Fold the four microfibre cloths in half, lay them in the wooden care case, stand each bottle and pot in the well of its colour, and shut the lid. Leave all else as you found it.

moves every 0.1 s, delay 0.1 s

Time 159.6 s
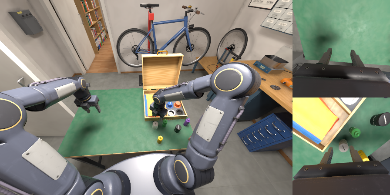C548 R522657338500600500575500434051e564541305 L420631338500600500600500507058e429535270 E488548

R496516488
R498509492
hold
hold
hold
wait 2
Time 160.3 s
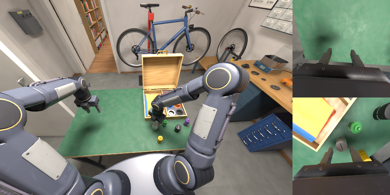C548 R521662335500600500575500434051e562542307 L420631338500600500600500507058e429535270 E488548

R501500500
hold
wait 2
R500505499
R500511498
R501514498
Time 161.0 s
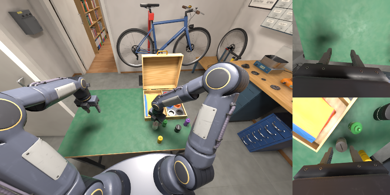C548 R521664335500600500575500434051e561543309 L420631338500600500600500507058e429535270 E488548

R501514499
R501513499
R500511498
R500508498e498506508
R500505499
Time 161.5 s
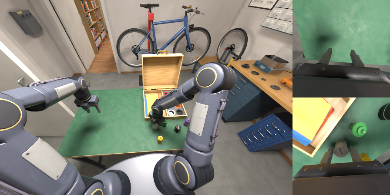C548 R521671335500600500575500434051e558546314 L420631338500600500600500507058e429535269 E488548

hold
hold
hold
R500499499500500500497
hold
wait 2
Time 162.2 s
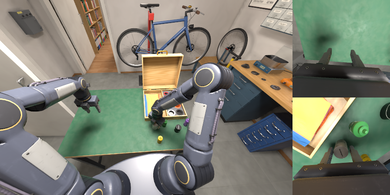C548 R521672335500600500575500434051e558547314 L420631338500600500600500507058e429535270 E488548

R501500499500500500497
hold
R500499499500500500497
R500499499
R500499499500500500497
